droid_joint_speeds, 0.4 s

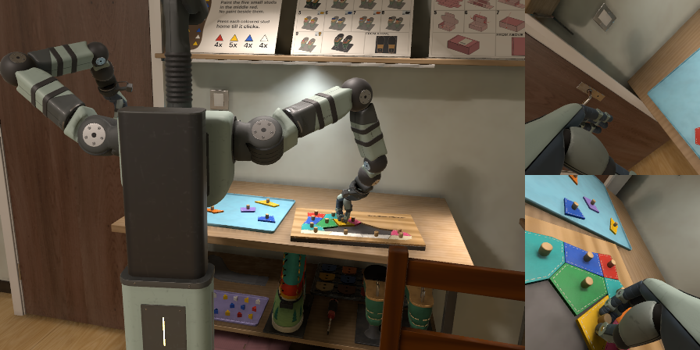R joints 138 51 -37 99 -35 -15 -77, 386 -467 816, -2 3 -100, 88 47 0, 7, tips 12 29 105, 20 48 106, 6 48 105, -9 34 54. L joints 167 58 45 120 72 -12 -34, 440 299 1117, 0 0 -100, -100 0 0, 81, tips 13 10 103, 18 -89 104, 3 -89 105, -11 -90 102. Torso joints 705. Base. Camera -1097 -281 1364, 96 6 -26, 6 -100 2

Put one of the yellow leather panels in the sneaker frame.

[-0.04, 0.00, 0.06, -0.01, 0.02, 0.02, 0.01, 1.00, 0.000, 0.000, 0.000, 0.000, 0.000, 0.000, 0.000, 0.000, 0.000, 0.000, 0.000, 0.000, 0.00, 0.00, 0.00, 0.00, 0.00, 0.00, 0.00, 0.00, 0.000, 0.000, 0.000, 0.000, 0.000, 0.000, 0.000, 0.000, 0.000, 0.000, 0.000, 0.000, 0.000, 0.000, 0.000, 0.000]
